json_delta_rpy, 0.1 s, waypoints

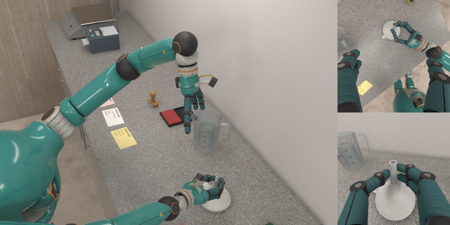R 648 284 1011, 41 88 -24, 91 -43 -1, 10, tips 0 -14 145, 12 12 147, -12 14 147. L 548 308 1242, 20 -11 -97, 6 -99 12, 126, tips 0 76 145, 12 -74 147, -12 -74 146. Camera 779 -524 1914, -28 74 -61, 93 36 1

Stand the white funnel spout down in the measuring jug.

{"right": {"position": {"x": -10.3, "y": 1.7, "z": 61.7}, "rotation": {"roll": -2.2, "pitch": -7.0, "yaw": 2.1}, "grip": 0.00, "thumb": {"thumb_x": 0.0, "thumb_y": 18.0, "thumb_z": -8.0}, "index": {"index_x": 0.0, "index_y": -14.5, "index_z": -6.6}, "middle": {"middle_x": 0.0, "middle_y": -16.7, "middle_z": -6.8}}, "left": {"position": {"x": -1.0, "y": -0.5, "z": 3.0}, "rotation": {"roll": 0.4, "pitch": 0.6, "yaw": 0.3}, "thumb": {"thumb_x": 0.0, "thumb_y": 0.6, "thumb_z": 0.0}, "index": {"index_x": 0.0, "index_y": -0.1, "index_z": -0.4}, "middle": {"middle_x": 0.0, "middle_y": -0.2, "middle_z": -0.1}}}
